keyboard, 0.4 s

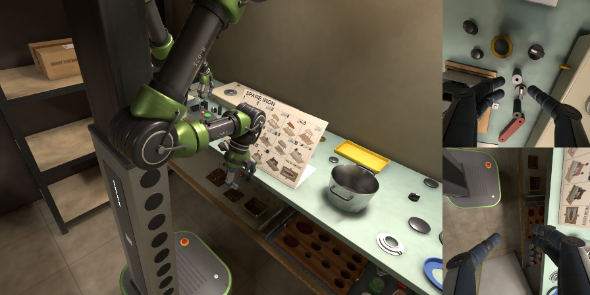R 97 611 669, 22 95 22, 67 -31 67, 49, tips 0 -34 146, 12 32 147, -12 32 147. L -59 682 1459, 0 100 -2, 62 2 79, 37, tips 0 28 146, 12 -27 147, -12 -27 146. Base. Camera 775, 3 59 81, 100 -4 0

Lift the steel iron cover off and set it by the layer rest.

L> a1 r62 s56 e3 z71 thumb 0 31 0 index 0 -31 0 middle 0 -31 0
